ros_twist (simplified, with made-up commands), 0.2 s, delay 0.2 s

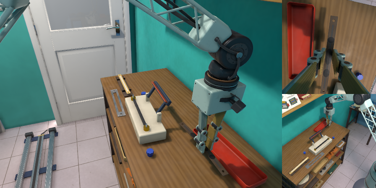R 894 -174 108, -2 1 -100, -100 -5 2, 20. Camera 540 -580 613, 25 82 -52, 95 -31 -2

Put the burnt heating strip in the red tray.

twist: {linear: {x: 0.167, y: -0.019, z: -0.030}, angular: {x: 0.02, y: 0.02, z: 0.08}}
gripper: {position: 0.016}
